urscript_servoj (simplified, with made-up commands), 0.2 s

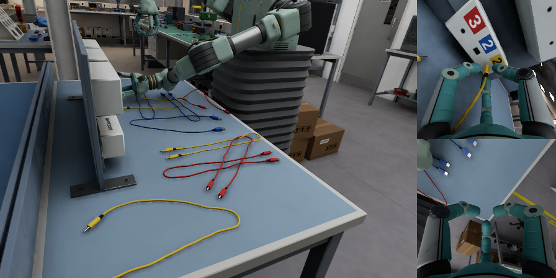R joints 119 52 -111 109 -106 105 -70, 456 -284 231, 0 0 -100, 1 -100 0, 26, tips 0 -21 132, 18 10 132, -19 10 133. L joints 69 0 -115 76 16 -98 -33, 668 -53 59, 100 -1 -10, 10 -1 100, 25, tips 0 21 146, 18 -10 146, -17 -10 146. Torso joints 400. Base. Camera 766 1017 384, -41 -79 -46, -90 42 8
right: servoj([2.0792, 0.9085, -1.9315, 1.9056, -1.8539, 1.8396, -1.2259])
right: rq_move(209)
right: set_thumb([0.000, -0.021, 0.132])
right: set_index([0.018, 0.010, 0.132])
right: set_middle([-0.019, 0.010, 0.133])
left: servoj([1.2055, 0.0010, -1.9990, 1.3215, 0.2710, -1.7168, -0.5765])
left: rq_move(210)
left: set_thumb([0.000, 0.021, 0.146])
left: set_index([0.018, -0.010, 0.146])
left: set_middle([-0.017, -0.010, 0.146])
set_torso([0.400])
set_base([0.000, 0.000, 0.0000])

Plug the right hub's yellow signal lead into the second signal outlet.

right: set_index([0.019, 0.011, 0.132])
right: set_middle([-0.018, 0.010, 0.133])
left: servoj([1.1934, 0.0120, -1.9865, 1.3615, 0.2739, -1.7590, -0.5751])
left: rq_move(211)
left: set_thumb([0.000, 0.020, 0.146])
left: set_middle([-0.017, -0.011, 0.146])
